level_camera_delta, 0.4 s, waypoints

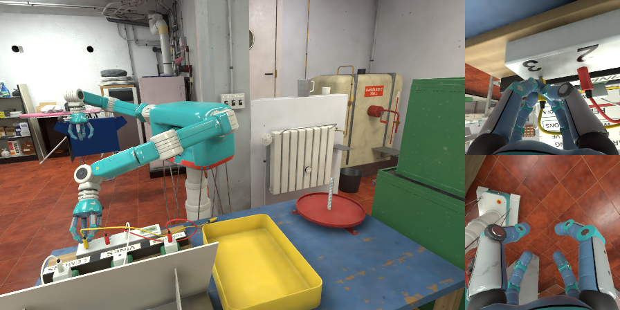R -796 282 1289, 0 100 0, -32 0 95, 48, tips 0 -31 123, 31 0 123, 0 30 123, -30 0 123. L -481 487 691, 14 79 -59, 66 37 65, 3, tips 0 1 120, 6 0 123, 0 -16 121, -14 0 120. Base. Camera 569, -1 30 95, 100 3 0

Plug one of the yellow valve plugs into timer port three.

R500500500500500500501t500501500i499500500m500500500r500500500 L501517500504500501497t500474474i461500453m500538465r535500466
